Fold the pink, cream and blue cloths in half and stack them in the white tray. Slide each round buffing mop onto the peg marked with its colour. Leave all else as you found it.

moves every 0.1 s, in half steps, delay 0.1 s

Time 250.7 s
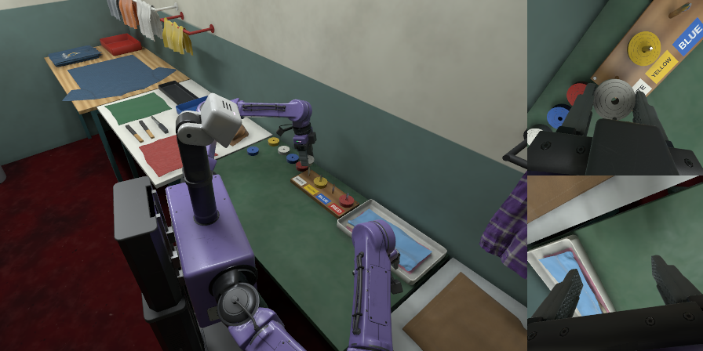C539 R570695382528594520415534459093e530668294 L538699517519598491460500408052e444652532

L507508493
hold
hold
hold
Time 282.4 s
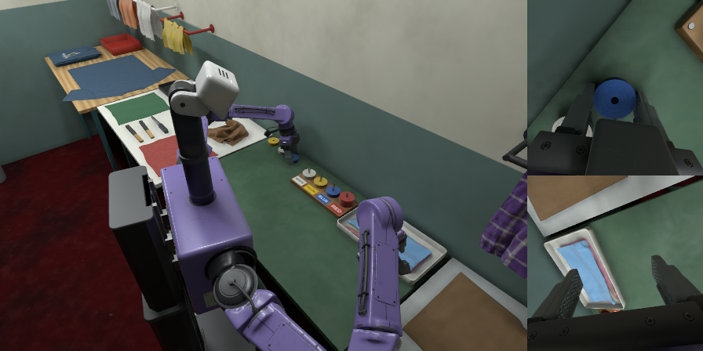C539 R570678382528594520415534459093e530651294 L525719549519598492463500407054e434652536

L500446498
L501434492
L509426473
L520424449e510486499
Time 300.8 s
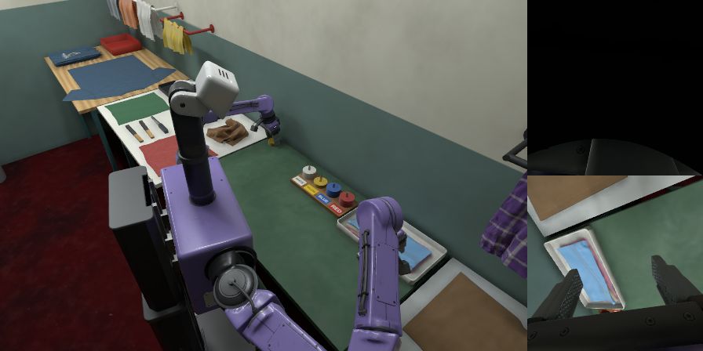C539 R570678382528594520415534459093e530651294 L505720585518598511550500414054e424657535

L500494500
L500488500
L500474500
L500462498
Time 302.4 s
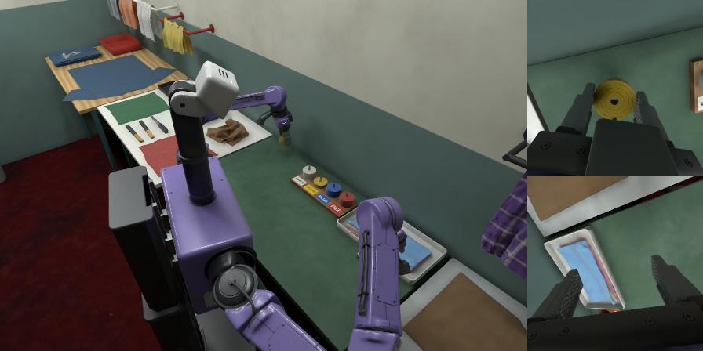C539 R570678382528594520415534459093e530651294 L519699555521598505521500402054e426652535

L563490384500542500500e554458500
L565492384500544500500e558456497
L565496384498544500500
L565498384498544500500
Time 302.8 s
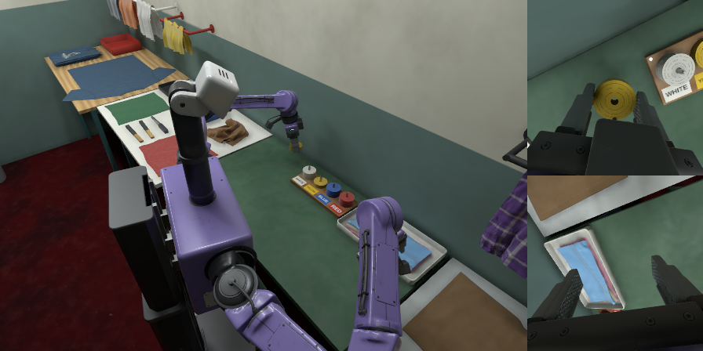C539 R570678382528594520415534459093e530651294 L529697538521598501498501400054e433645535

L564502388498542498500
L562504392500540498500
L557506401500536498500
L552508410500530498500
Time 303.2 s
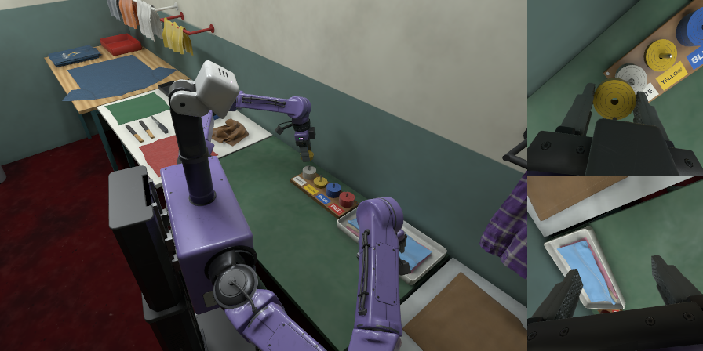C539 R570678382528594520415534459093e530650294 L538697521520598495476500403054e444638533

L546510422498520500500e560484483
L539512433498512500500
L532514446
L526514459
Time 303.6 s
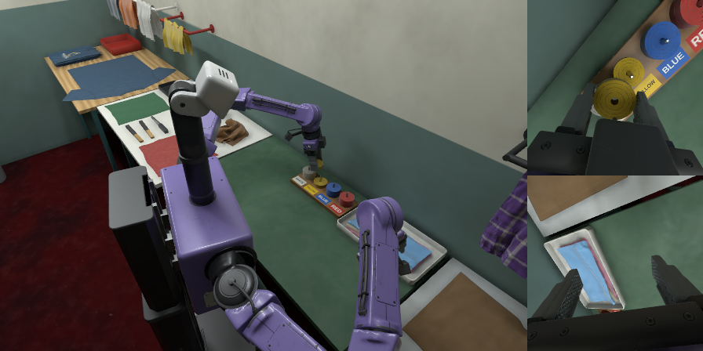C539 R570678381528594520415534459093e530651294 L546699508519598493463500407054e454634531

L519512470
L512510481500500498500
hold
hold
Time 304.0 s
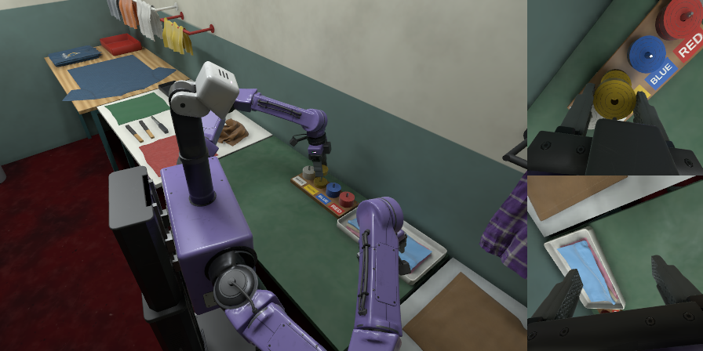C539 R570678382528594520415534459093e530651294 L549700503519598492463500407054e459633529

hold
hold
L500504500
L500506500
L500510500
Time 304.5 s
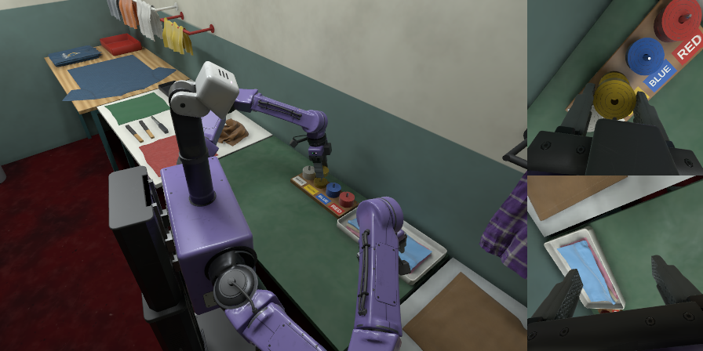C539 R570678382528594520415534459093e530651294 L550701502520598492463500407054e459633529

L502510500
L502512500
L502514498
L500518498
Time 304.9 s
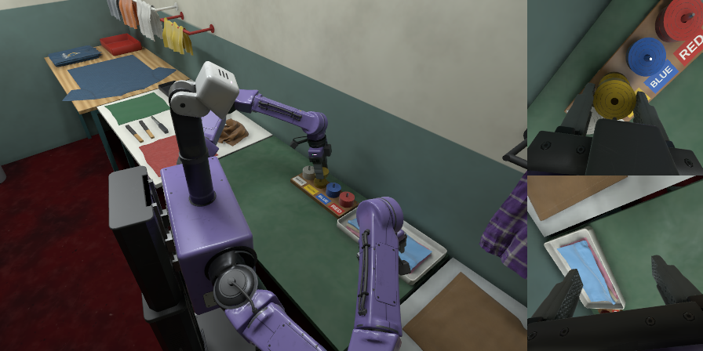C539 R570678382528594520415534459093e530651294 L550702502520598492463500407054e460634529

L498522498
L498524500
L500526502
L500528502
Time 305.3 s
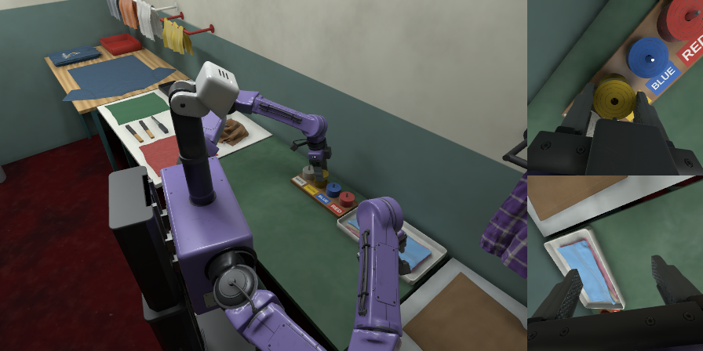C539 R570678382528594520415534459093e530651294 L550706502520598492463500407054e460635529

L500528500
L500522500
L500518500
hold
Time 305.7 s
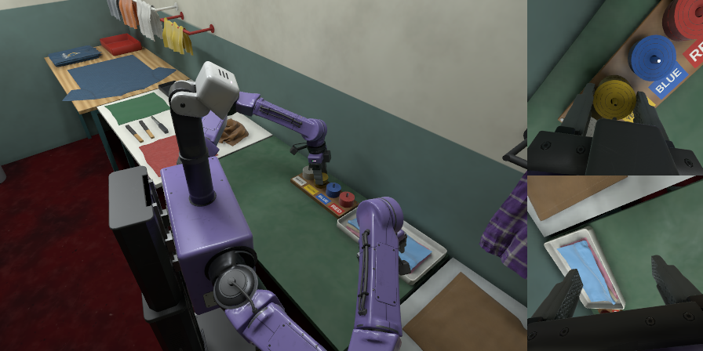C539 R570678382528594520415534459093e530651294 L550710502520598492463500407054e461636529

hold
hold
hold
L500500500500500500512
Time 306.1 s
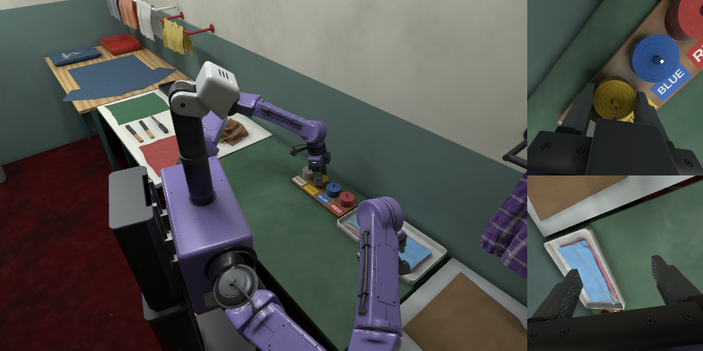C539 R570678382528594520415534459093e530651294 L550711502520598492463500407054e461636529

hold
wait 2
L500498500
L500494498
L500486498e496502502
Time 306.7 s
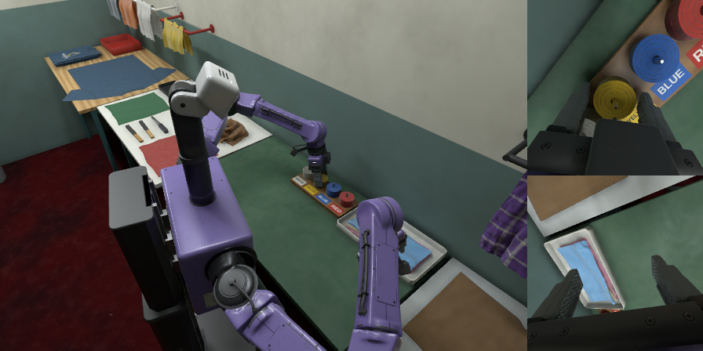C539 R570678382528594520415534459093e530651294 L550711502520598492463500407066e461636529

L500470498
L498454500
L496434498
L490420497500500500505
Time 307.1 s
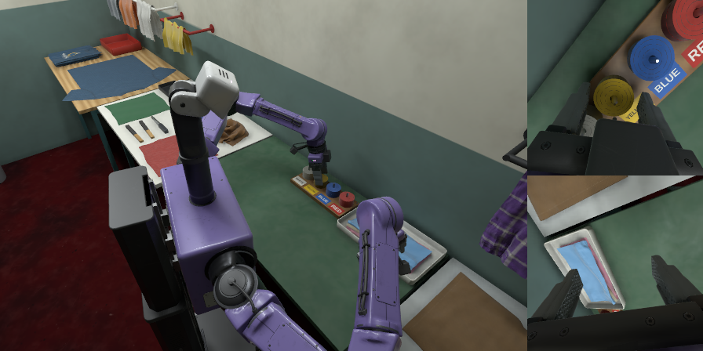C539 R570678382528594520415534459093e530651294 L550708502520598492463500407066e461636529

L470410487
L445412478500500500513e446478504
L420424467e429488510
L403440461500500500508e419502515
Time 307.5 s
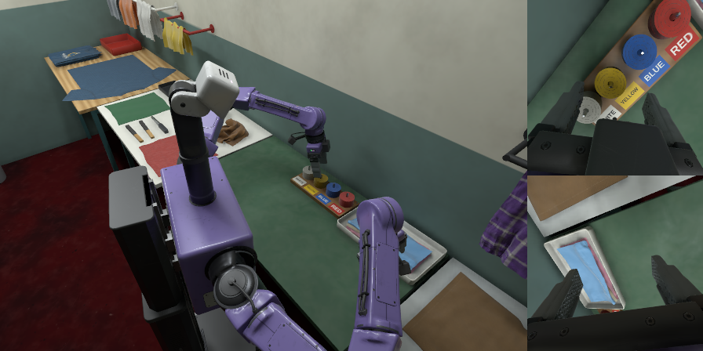C539 R570678382527594520415534459093e530651294 L547695500520598492463500407082e456631529

L399458457e421512515
L401472459500500502504
L413484464
L428490470
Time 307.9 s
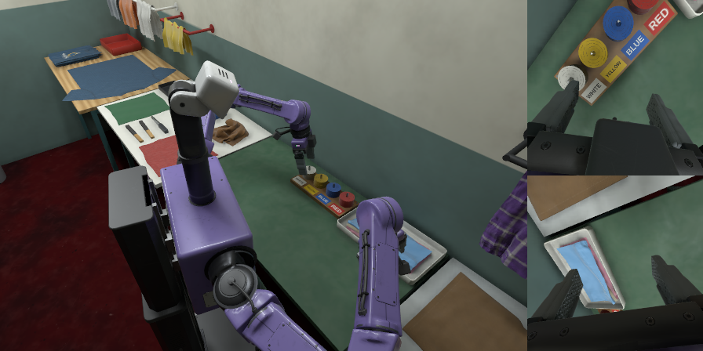C539 R570678382528594520415534459093e530651294 L534688495521598492463501407094e444632531

L447494478
L464498484
L479500490
hold
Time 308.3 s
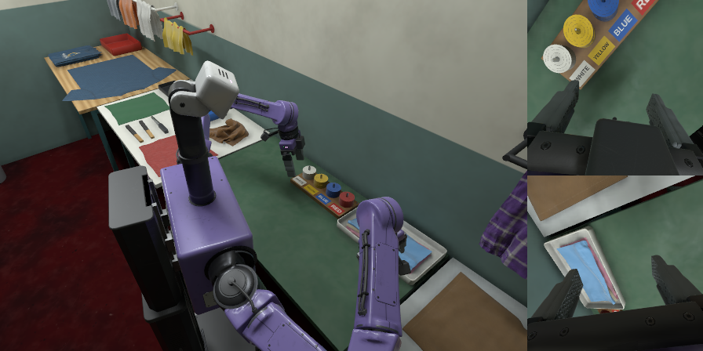C539 R570678382528594520415534459093e530651294 L523686490520598492463500407094e437635532

hold
hold
hold
hold
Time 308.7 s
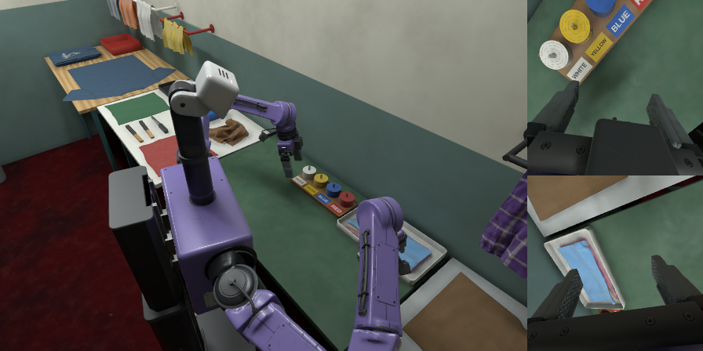C539 R570678382528594520415534459093e530651294 L521686490519598492463500407094e436635532

hold
hold
hold
hold
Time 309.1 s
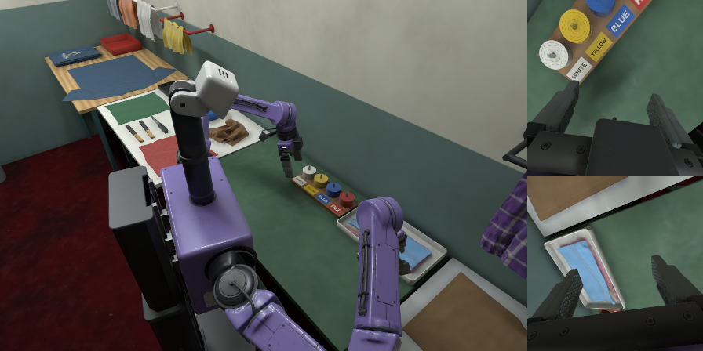C539 R570678382528594520415534459093e530651294 L521686490519598492463500407094e436635532

hold
hold
hold
hold
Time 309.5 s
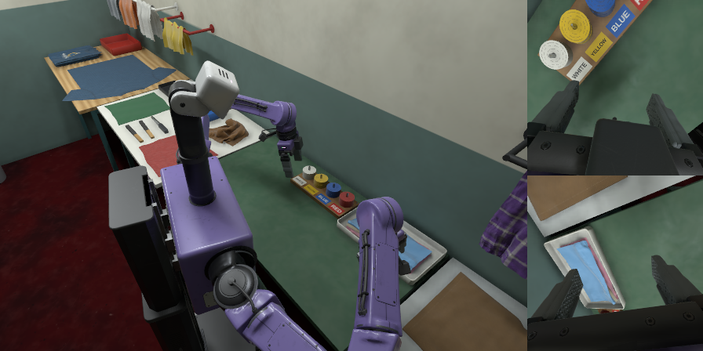C539 R570678382528594520415534459093e530651294 L521686490519598492463500407094e436635532

done
